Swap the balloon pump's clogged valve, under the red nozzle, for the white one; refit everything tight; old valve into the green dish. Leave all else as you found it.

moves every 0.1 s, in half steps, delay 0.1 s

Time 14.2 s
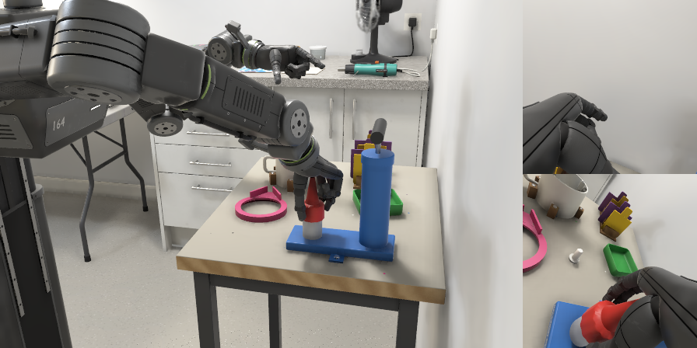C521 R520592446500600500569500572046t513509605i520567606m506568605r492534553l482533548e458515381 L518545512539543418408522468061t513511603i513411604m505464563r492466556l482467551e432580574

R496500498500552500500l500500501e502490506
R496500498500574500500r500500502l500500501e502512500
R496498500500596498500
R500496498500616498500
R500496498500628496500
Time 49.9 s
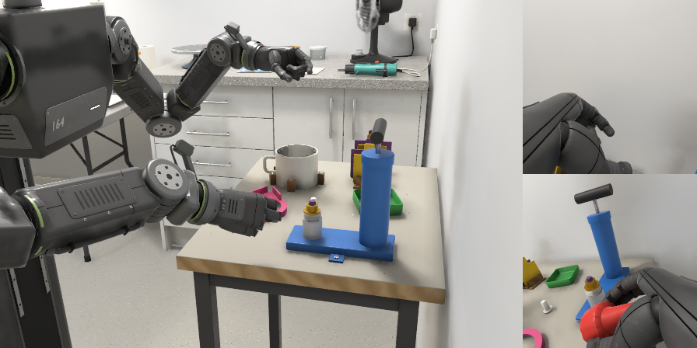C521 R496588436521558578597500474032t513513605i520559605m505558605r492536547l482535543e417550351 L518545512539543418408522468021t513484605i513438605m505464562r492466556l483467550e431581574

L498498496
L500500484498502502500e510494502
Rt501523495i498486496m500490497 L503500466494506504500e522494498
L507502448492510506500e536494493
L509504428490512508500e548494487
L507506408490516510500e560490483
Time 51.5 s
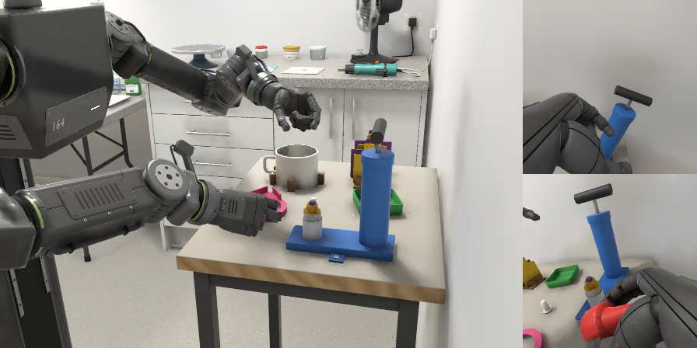C521 R496588436521558578597500474032t512513605i520558605m506558606r492536547l482535543e417550351 L515561457506548412400499492021t513484605i513438605m505464562r492466556l483467550e469562563

L500570480522498506500e546428491
L506566498522496504500e538430495
L510560510520494502500e530436500
L514550518518492500500e524444498
L514542522514492498500e518452500
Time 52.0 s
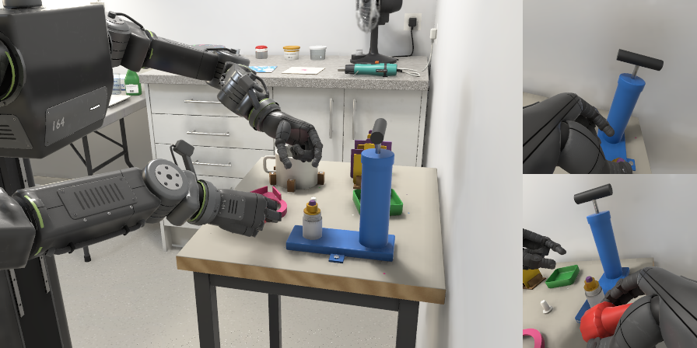C521 R496588436521558578597500474032t513513605i520558605m506558606r492536547l482535543e417550351 L516575455508560420401498489021t513484605i513438605m505464562r492466556l483467550e477548562

L512530520512494498500e512464502
L508520516e508474500
L502510510506498500500
hold
hold
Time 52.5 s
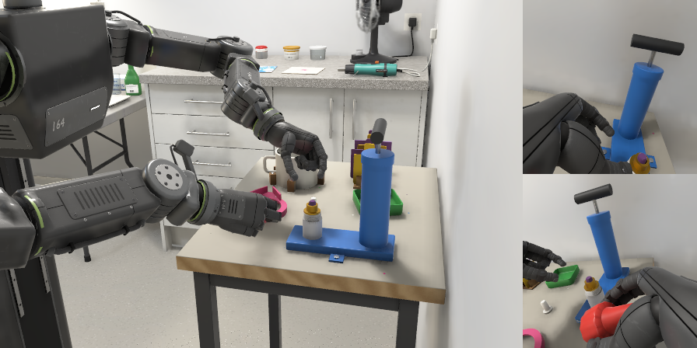C521 R496588436521558578597500474032t513513605i520558605m506558606r492536547l482535543e417550350 L519580459511564424401500486021t513484605i513438605m505464562r492466556l483467550e479543562

L498498500
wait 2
L500506492
L500514482
L502524472
L501528466
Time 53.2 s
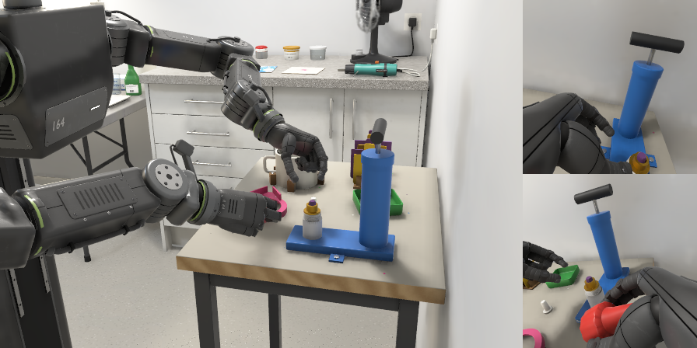C521 R496588436521558578597500474032t513513605i520558605m506558606r492536547l482535543e417550350 L519581457511565425401500486021t513484605i513438605m505464562r492466556l483467550e479544561

L501532462
L501532460
L503528466
L502522472e509514468
L500514482e506508480
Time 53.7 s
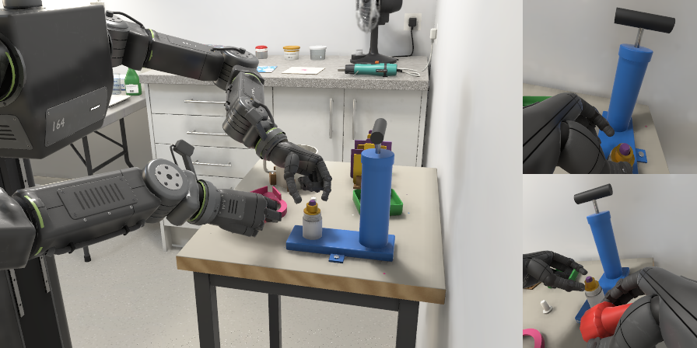C521 R496588435521558578597500474032t513513605i520558605m506558606r492536547l482535543e417550351 L520588449511565425401500486021t513484605i513438605m505464562r492466556l483467550e482550553

Le504500490
hold
Lt500496499i500502500
Lt500494499i500504500
Lt500495500
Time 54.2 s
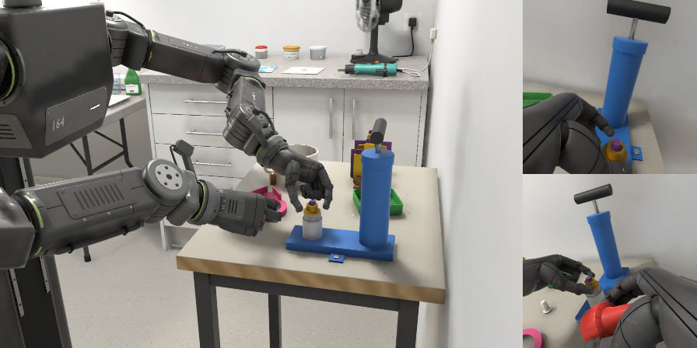C521 R496588435521558579597500474032t513513605i520558605m506558606r492536547l482535543e417550351 L520590447511565425401500486019t513483604i513439605m505464562r492466556l483467550e483550550

Lt500497500i500504500
Lt500497500i500504500
Lt500496500i500504500
Li500504500
Lt500497500i500504500
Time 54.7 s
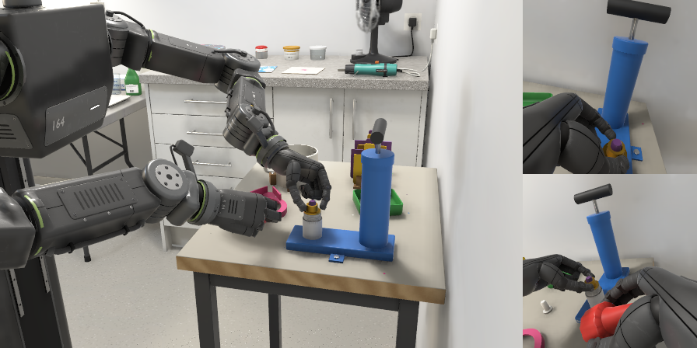C521 R496588435521558579597500474032t513513605i520558605m506558606r492536547l482535543e417550351 L520590447511565425401500486011t513477604i513444605m505464562r492466556l483467550e483550550

Lt500496500i500504500
Lt500499500i500502500
Lt500494498i501506498m500500499r500500499l500500499
Lt500490497i501510497m500500497r500500497l500500498
Lt501489496i502511496
Lt501488497i502511497m500500497l500500498
Lm500500497r500500498l501500498
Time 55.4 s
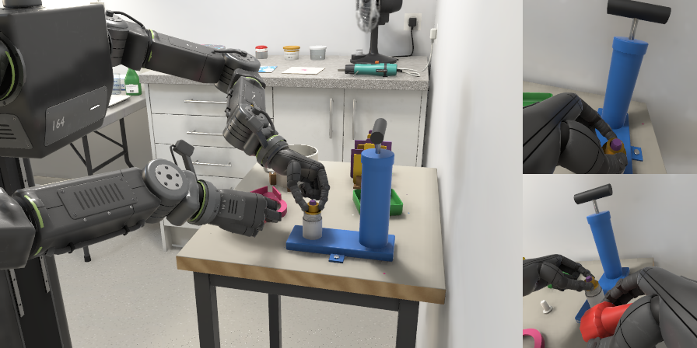C521 R496588435521558579597500474032t513513605i520558605m506558606r492536547l482535543e417550351 L520590447511565425401500486006t513474604i514447605m506463559r492466553l482467548e483550550

Li501511496r500500498
Lm500500497r500500498l500500498
Lt500493498i500508497r500500498l500500498
Lt500496499i500505499m500500497r500500498
Lm500499499r500499499l500499499
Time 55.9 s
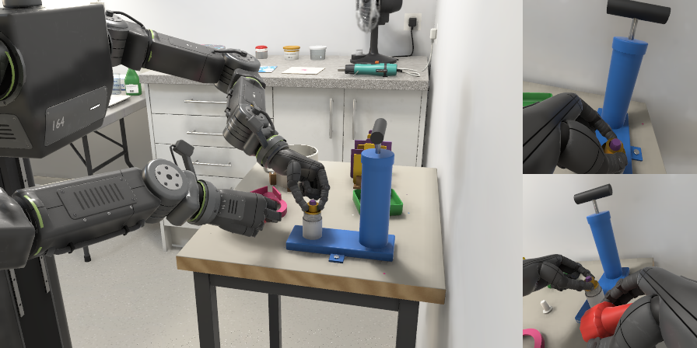C521 R496588435521558579597500474032t513513605i520558605m506558606r492536547l482535543e417550351 L520590447511565425401500486006t513474604i513447605m506463556r492467550l482467546e483550550

hold
L500498502m500500501
hold
hold
L498486502
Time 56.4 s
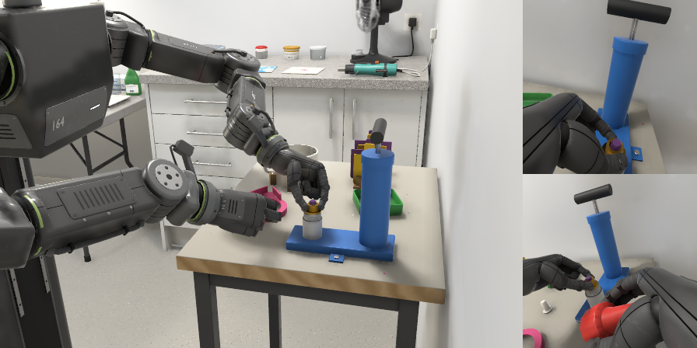C521 R496588435521558579597500474032t513513605i520558605m506558606r492536547l482535543e417550351 L520590447511565425401500486007t513475604i513447605m506463555r492466550l482466545e483550550

L498472502
L498454502
L492446502498502500500
L462464503500504500500e502482510
L428490505500506500500e494502512
